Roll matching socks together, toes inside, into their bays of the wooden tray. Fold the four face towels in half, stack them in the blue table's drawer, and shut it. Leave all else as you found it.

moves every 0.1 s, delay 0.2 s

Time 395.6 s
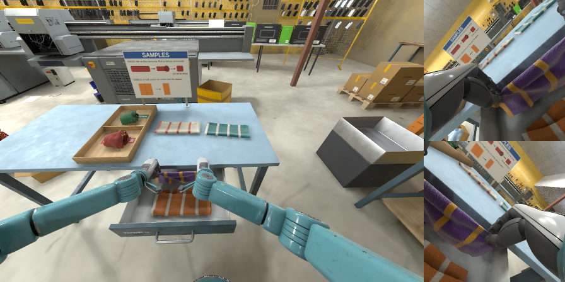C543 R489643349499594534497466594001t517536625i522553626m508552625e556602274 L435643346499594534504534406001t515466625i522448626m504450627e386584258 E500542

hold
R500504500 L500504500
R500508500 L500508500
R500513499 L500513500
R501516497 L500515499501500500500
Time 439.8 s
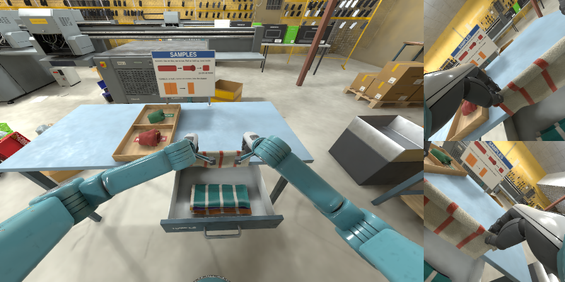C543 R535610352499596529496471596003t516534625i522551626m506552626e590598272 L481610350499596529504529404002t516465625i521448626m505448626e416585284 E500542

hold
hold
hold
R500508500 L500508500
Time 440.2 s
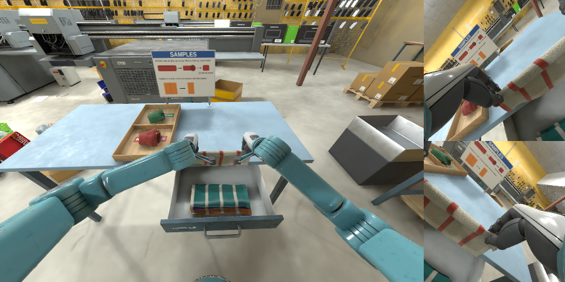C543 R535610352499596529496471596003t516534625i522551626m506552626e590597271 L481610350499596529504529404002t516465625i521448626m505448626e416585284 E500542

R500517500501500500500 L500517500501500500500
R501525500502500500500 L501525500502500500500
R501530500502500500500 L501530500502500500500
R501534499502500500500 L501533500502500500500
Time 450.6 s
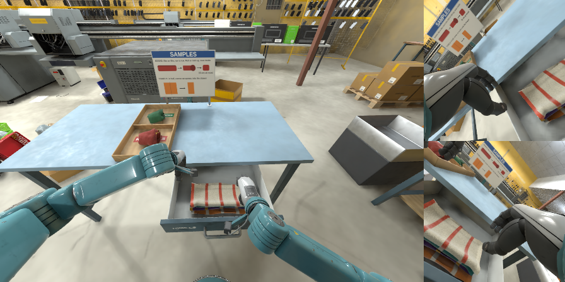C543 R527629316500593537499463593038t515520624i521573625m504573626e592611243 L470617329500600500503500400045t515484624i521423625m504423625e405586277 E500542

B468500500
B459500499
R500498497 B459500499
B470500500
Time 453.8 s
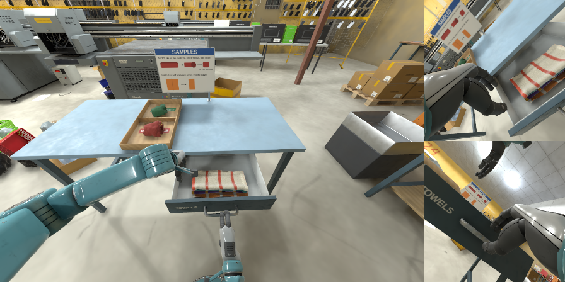C543 R512659300498557582498418557038t515520624i521573625m504573626e575618228 L470617329500600500503500400045t515484624i521423625m504423625e405586277 E500542

R499508511
R499508512
R499507510499500500500
R499506507
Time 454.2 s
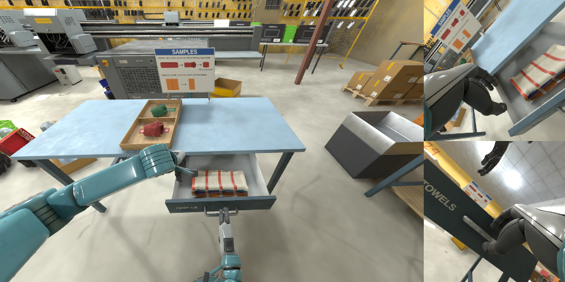C543 R511662304498557582498418557038t515520624i521573625m504573626e573618230 L470617329500600500503500400045t515484624i521423625m504423625e405586277 E500542

R500504505
R500502503
hold
hold
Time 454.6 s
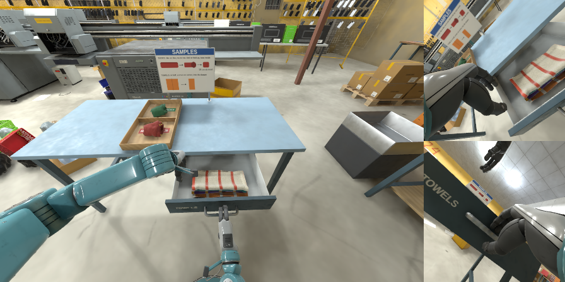C543 R511664307498558582498418558038t515520624i521573625m504573626e571619232 L470617329500600500503500400045t515484624i521423625m504423625e405586277 E500542

hold
hold
R500500499
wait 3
Rt500505500i500496500m500494499
hold
Rt500505500i500496500m500494500
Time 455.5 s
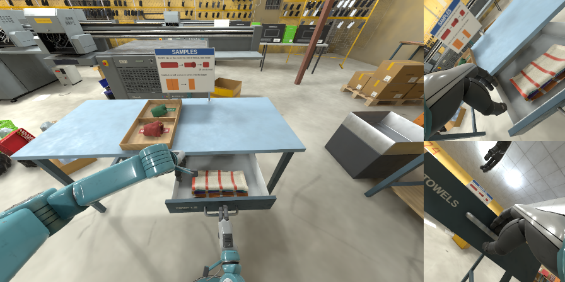C543 R511664307498558582498418558038t515520624i521573625m504573626e571619232 L470617329500600500503500400045t515484624i521423625m504423625e405586277 E500542

Rt500504500i500496500m500495500
Rt500504500i500496500m500496500
Ri500496500m500495500
Rt499504500i500496500m500495500
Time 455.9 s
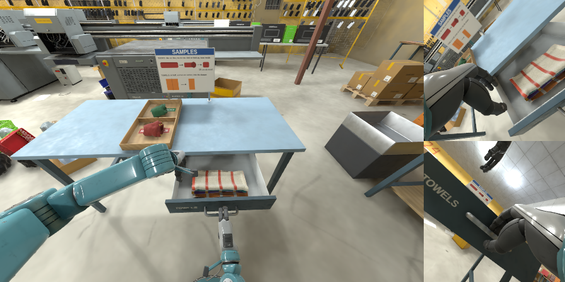C543 R511664307498558582498418558026t516526624i521568625m504566625e571619232 L470617329500600500503500400045t515484624i521423625m504423625e405586277 E500542

Rt499504500i500496500m500495500
Rt500504500i500496500m500495500
Rt500504500i500496500m500495500
Rt500504500i500496500m500499500
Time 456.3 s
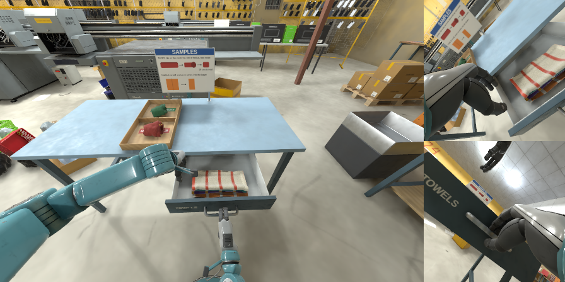C543 R511664307498558582498418558017t515530624i521563625m504561625e571619232 L470617329500600500503500400045t515484624i521423625m504423625e405586277 E500542

Rt500504500i500496500m500501499
Rt500504500i500496500m500501499
Rt500504500i501500500
Rt500505500i500501500
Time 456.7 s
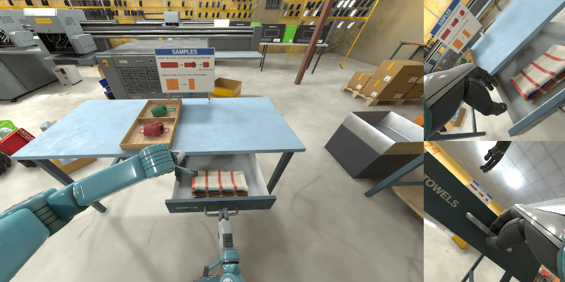C543 R511664307498558582498418558010t515534624i521559625m504559626e571619232 L470617329500600500503500400045t515484624i521423625m504423625e405586277 E500542

Rt500506498i500494498m500498499
Rt502519492i499485494m500493497
Rt504530485i498477490m501489495
Rt504532483i498477489m501488495
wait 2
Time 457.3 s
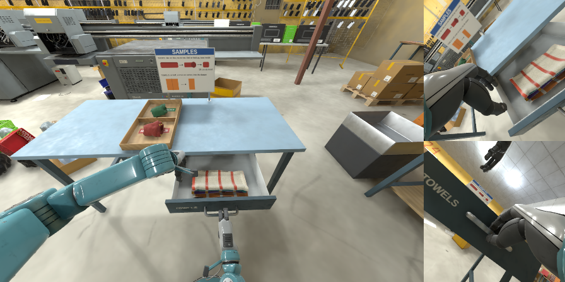C543 R511665307498558581498419558004t516539624i523557625m504558624e571619232 L470617329500600500503500400045t515484624i521423625m504423625e405586277 E500542

R499498498i497478489
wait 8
L500499499
hold
Re506506499 L500499500e500505504
R499496498e510511499 L500499500e500509507
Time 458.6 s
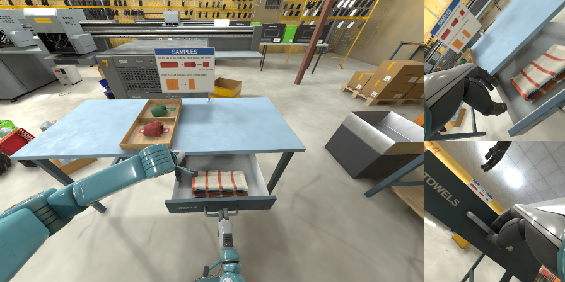C543 R511665307498558581498419558001t516541623i522556625m505558625e571619232 L470617328500600500503500400045t515484624i521423625m504423625e405586277 E500542

Re511514498 Le501511508
Re511515498 Le501511509
Re511517498 Le502513511
Re511518497 Le502514512
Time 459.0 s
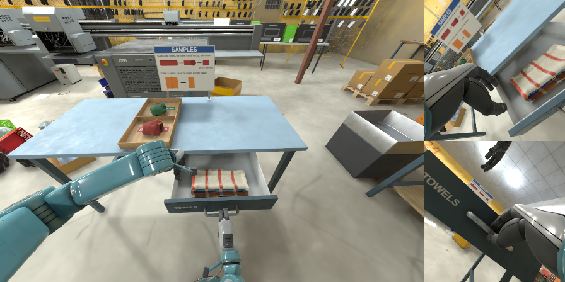C543 R511661306498558581498419558001t515541623i522556625m505557625e573618230 L470613327500600500503500400045t515484624i521423625m504423625e405585277 E500542

Re510519497 Le503514513
Re510519498 Le503514513
Re509518499 Le504514513
R500496497t505529485m500489494e508517499 Le504514513
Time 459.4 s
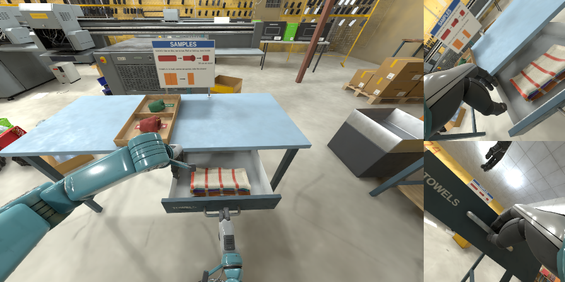C543 R511651302498558581498419558001t515541623i522556625m505557625e578619226 L470603323500600500503500400045t515484624i521423625m504423625e406583280 E500542

Re506516498 Le504512512
R499497497e505514498 L500500499e504510511
Re504511499 Le503508508
Re503508499 L500501499e502506506
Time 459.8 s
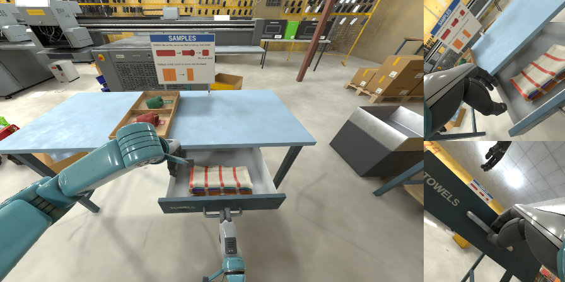C543 R511644299498558581498419558001t516541623i522556625m504557624e580617223 L470596320500600500503500400045t515484624i521423625m504423625e407580280 E500542

R500498497 Le501504504
hold
L500500500
hold
